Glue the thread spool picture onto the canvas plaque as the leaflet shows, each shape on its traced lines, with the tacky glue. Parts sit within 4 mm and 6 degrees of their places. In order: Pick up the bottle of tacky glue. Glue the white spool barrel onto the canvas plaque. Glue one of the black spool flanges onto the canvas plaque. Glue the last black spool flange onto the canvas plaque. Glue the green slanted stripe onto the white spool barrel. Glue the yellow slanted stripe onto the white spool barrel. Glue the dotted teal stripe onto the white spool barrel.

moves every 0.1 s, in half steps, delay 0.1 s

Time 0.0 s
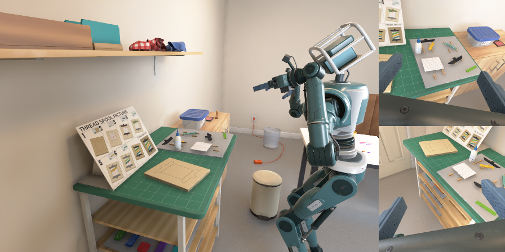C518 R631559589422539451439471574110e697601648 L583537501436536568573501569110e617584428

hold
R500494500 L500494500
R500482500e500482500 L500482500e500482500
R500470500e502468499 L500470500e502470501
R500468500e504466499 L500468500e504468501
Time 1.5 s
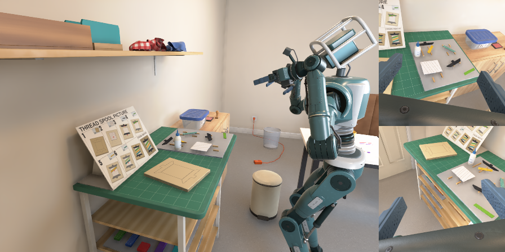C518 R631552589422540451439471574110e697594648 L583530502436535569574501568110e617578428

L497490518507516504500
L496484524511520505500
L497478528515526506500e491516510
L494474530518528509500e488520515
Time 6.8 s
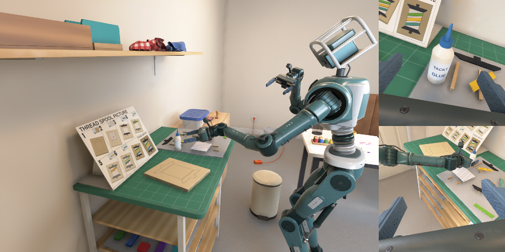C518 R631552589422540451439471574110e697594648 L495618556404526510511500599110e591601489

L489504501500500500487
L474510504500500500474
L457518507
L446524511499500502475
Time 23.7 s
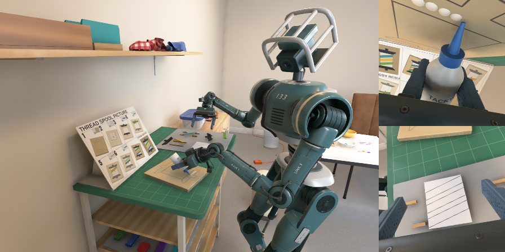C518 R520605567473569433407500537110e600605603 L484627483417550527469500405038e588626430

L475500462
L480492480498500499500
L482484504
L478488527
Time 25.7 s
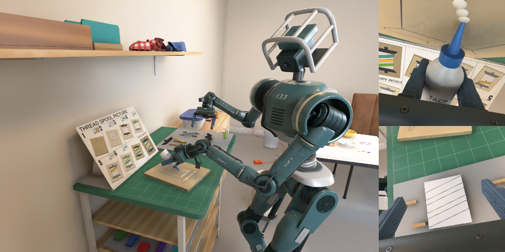C518 R520605567473569433407500537110e600605603 L470627494418550527469500405038e577620440

L452500496
L452500494
L455500497
L482500514
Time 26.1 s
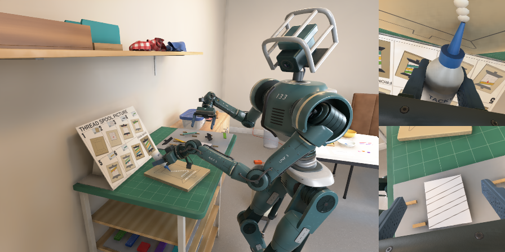C518 R520605567473569433407500537110e600605603 L460627492418550527469500405038e569615441

L512500534
L528500544
L530500545e511504520
L528500544e505502512
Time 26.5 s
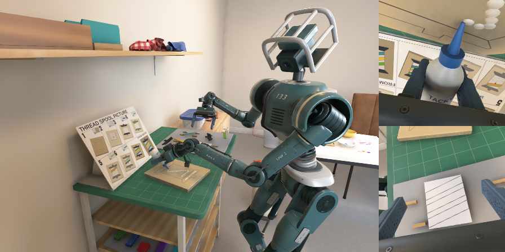C518 R520605567473569433407500537110e600605603 L460627498417550527469500405038e568613446

L524498541e500498506
L512490532500500500500e492492506
L496482522e481482503
L480488528e467470506
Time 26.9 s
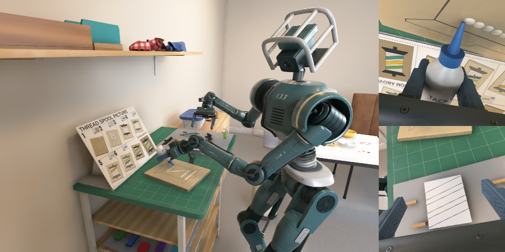C518 R520605567473569433407500537110e600605603 L464626506417550527469500405038e569613448

L471500534e462462513
L479510524e473472507
L492512506e487488495
L490508483
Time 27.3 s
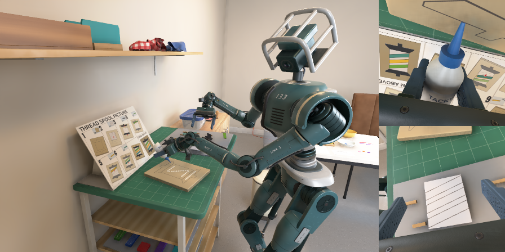C518 R520605568473569433407500537110e600605603 L460626512417550526469500405038e562607449

L480504466
L474500458
L472500458
L474502458
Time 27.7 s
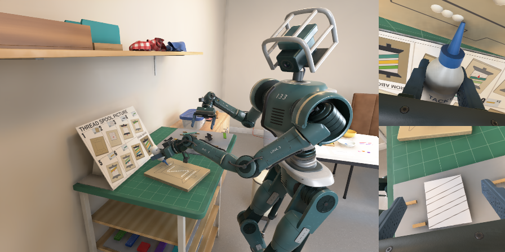C518 R520605567473569433407500537110e600605603 L456627506417550527469500405038e560606445

L474502458
L474502456
L475500460
L484492475
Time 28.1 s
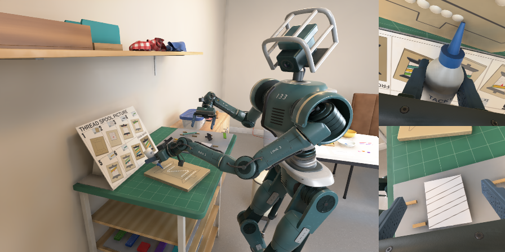C518 R520605567473569433407500537110e600605603 L451627497417550527469500405038e558604440

L494482492
L500482500
hold
hold
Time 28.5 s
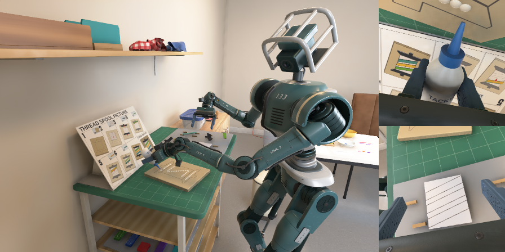C518 R520605567473569433407500537110e600605603 L449624494417550527469500405038e556603439

hold
R501510496 L500482500489508503500
R500524492 L500464500475514508500
R502542486 L500456500470518511500
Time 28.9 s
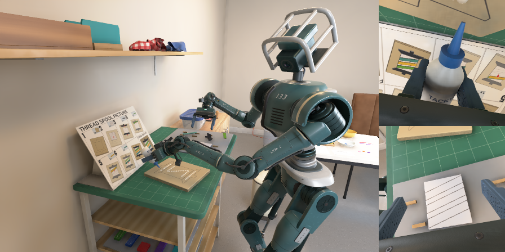C518 R520607567473569433407500537110e600605603 L448622494417550527466494406038e556603438

R501554482500498500500 L501460502466520512500
R501558480 L500476500445532519500
R501556482 L501490502423546525500
R502546486 L501500498412552529500
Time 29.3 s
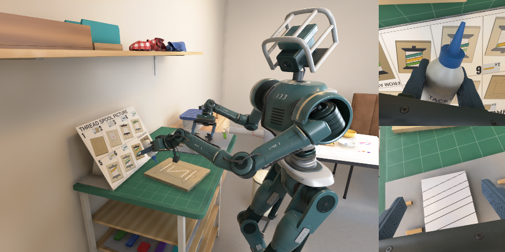C518 R520618563474569433407500536110e603609599 L449615494417549526451459423038e552598433

R501534490 L500502500412554529500
R501518496 L500502500411554531500
L500502500409554530500
R500500500 L502502501409554530500
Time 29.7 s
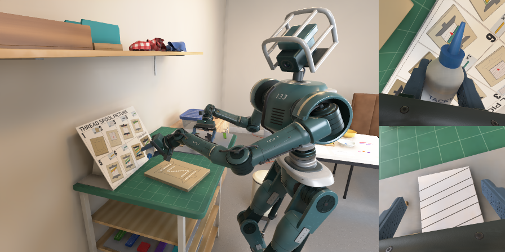C518 R520624562474569433407500536110e606611597 L448615494417549527446416488038e547589427

L500500500411554531500e477442484
L501500498411554531500
L501500498412552529500
L502502501412552529500
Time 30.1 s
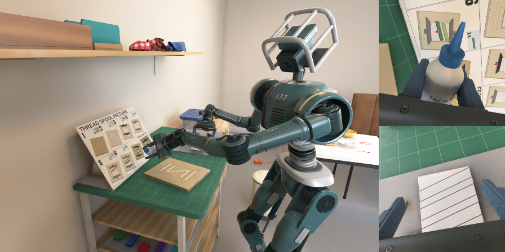C518 R520624561474569433407500536110e606611597 L448615494417549527475424560038e542578423

L502500499416550528500
L510498484446532517500
L521496468478510507500
L533494446493498502500
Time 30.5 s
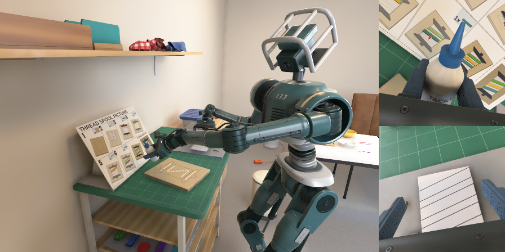C518 R520624562474569433407500536110e606611597 L450615492417550526506461592038e540568422

L545490431496496501500
L552488419496494501500
L559486410493492502500
L560486406493492502500
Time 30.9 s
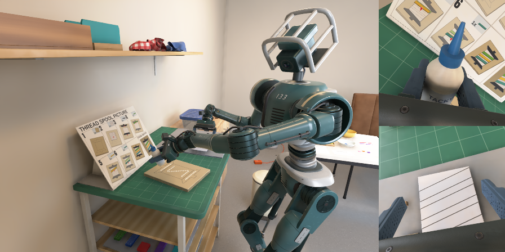C518 R520624561474569433407500536110e606611597 L460612477416549521503465594038e543566407

L560486404491492502500e538480417
L560486404491490504500e544478420
L560486404491490504500
L560486404491490504500
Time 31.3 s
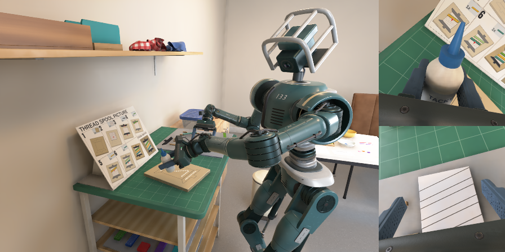C518 R520624561474569433407500536110e606611597 L473609457413548513498472596038e551562388

L560486404491490504500
L560486404489490503500
L560486404489490503500
L558484404489490503500
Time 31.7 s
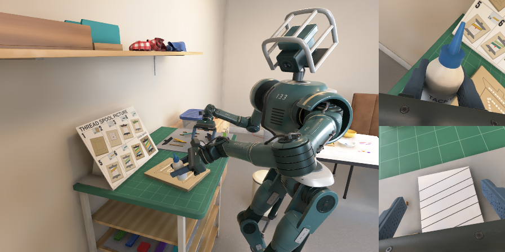C518 R520624561474569433407500536110e606611597 L487607437412547503492479598038e565559373

L560484404489490503500
L560486404491488504500
L560486404490490506500
L560486404489490503500
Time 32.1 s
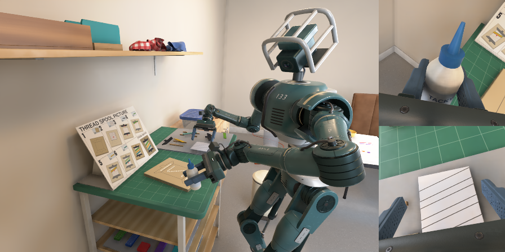C518 R520624561474569433407500536110e606611597 L500603416411544493486486598038e583558360

L560486404489490503500
L560484406491490504500
L560484406491492504500
L560484406491492504500
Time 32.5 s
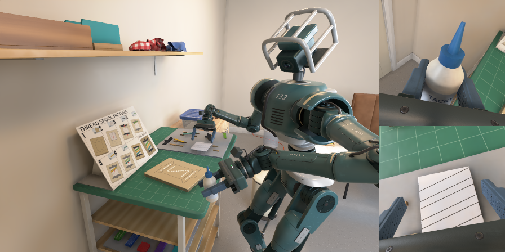C518 R520624561474569433407500536110e606611597 L513600396410541484479493598038e608557353

L560486406491492504500
L556488413493494502500e622498524
L549488424496496501500e604502529
L538490442496496501500
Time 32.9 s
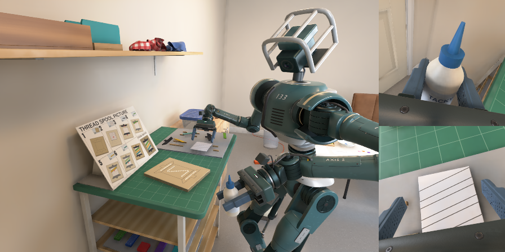C518 R520624561474569433407500536110e606611597 L526598377411538477475499597038e636555356

L527494460498496501500
L514498479
hold
hold
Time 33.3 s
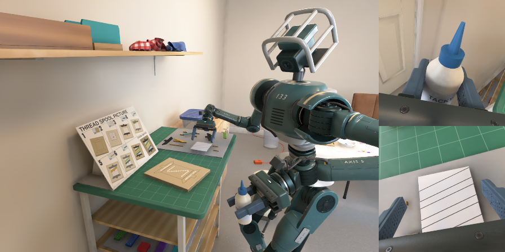C518 R520624561474569433407500536110e606611597 L531596370411537475473500596038e647555360

hold
R500508508
R502518515
R504524518500502500500
R504524518
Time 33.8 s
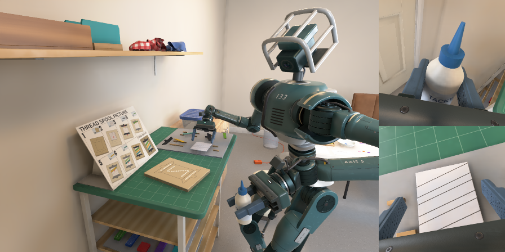C518 R521626563474569433407500536110e606611597 L531596370411537475473500596038e647555360

R501522511
R501520504
R500516500e501508490
R501510498
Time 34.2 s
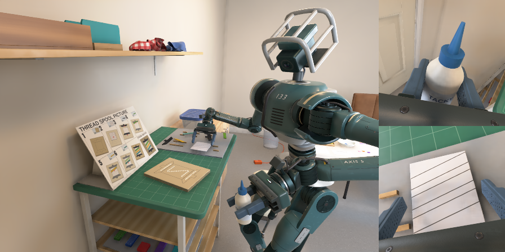C518 R521631565473569433407500537110e608612596 L531596370411537475473500596038e647555360

R500504500
hold
R500500500500500500460
R500500500500500500460
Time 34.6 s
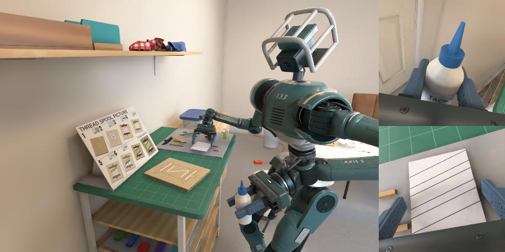C518 R521632565473569433407500537110e608613595 L531596370411537475473500596038e647555360

R500500500500500500460
R500500500500500500490
R500500500500500500490
R500500500500500500490
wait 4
R500498500
R500494500
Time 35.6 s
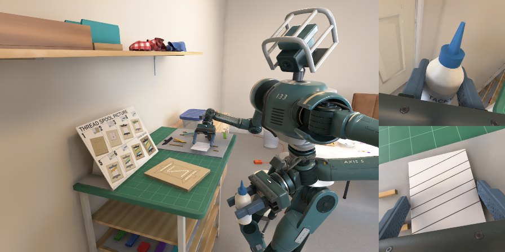C518 R521632565473569433407500537099e608613595 L531596370411537475473500596038e647555360

R500490500
R498486499
R496478493
R488470482500502500500
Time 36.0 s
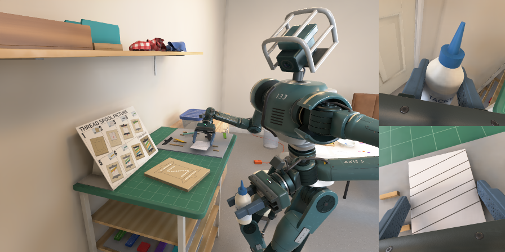C518 R521629565473569433407500537099e608612595 L531596370411537475473500596038e647555360

R474464466500510500500
R461460453500520500500
R452462446500530500500
R451470444500536500500
